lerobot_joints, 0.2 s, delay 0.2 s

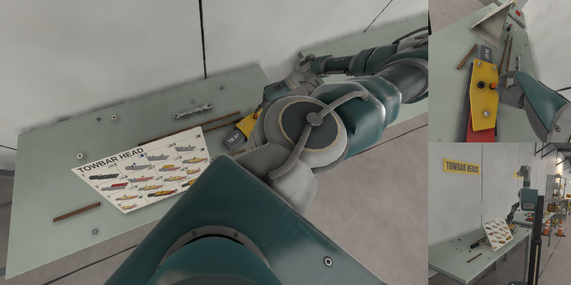R joints 89 113 -134 83 -35 54 62, 169 -535 106, -1 1 -100, 60 80 0, 0, tips 33 78 95, 29 110 121, 5 40 64, -10 37 58, -22 38 54. Torso joints 887. Base. Head -49 69. Camera 86 -49 732, 24 -27 -93, -76 -65 0
{"j1.pos": 88.6, "j2.pos": 113.1, "j3.pos": -134.0, "j4.pos": 83.4, "j5.pos": -34.9, "j6.pos": 54.2, "j7.pos": 62.5, "grip.pos": 0, "thumb_x.pos": 33.3, "thumb_y.pos": 78.1, "thumb_z.pos": 94.7, "index_x.pos": 28.9, "index_y.pos": 110.1, "index_z.pos": 121.3, "middle_x.pos": 5.3, "middle_y.pos": 40.1, "middle_z.pos": 63.9, "ring_x.pos": -9.7, "ring_y.pos": 37.4, "ring_z.pos": 58.5, "little_x.pos": -22.1, "little_y.pos": 37.9, "little_z.pos": 54.3, "t1.pos": 887.2, "forward.pos": 0.0, "left.pos": 0.0, "turn_left.pos": 0.0, "pan.pos": -49.2, "tilt.pos": 68.8}

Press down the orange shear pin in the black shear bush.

{"j1.pos": 91.5, "j2.pos": 113.2, "j3.pos": -136.5, "j4.pos": 80.9, "j5.pos": -35.2, "j6.pos": 55.0, "j7.pos": 60.9, "grip.pos": 0, "thumb_x.pos": 32.5, "thumb_y.pos": 78.5, "thumb_z.pos": 94.6, "index_x.pos": 28.4, "index_y.pos": 110.0, "index_z.pos": 121.6, "middle_x.pos": 5.2, "middle_y.pos": 39.9, "middle_z.pos": 64.5, "ring_x.pos": -9.7, "ring_y.pos": 37.4, "ring_z.pos": 59.1, "little_x.pos": -21.9, "little_y.pos": 38.0, "little_z.pos": 54.2, "t1.pos": 887.8, "forward.pos": 0.0, "left.pos": 0.0, "turn_left.pos": 0.0, "pan.pos": -49.2, "tilt.pos": 68.8}
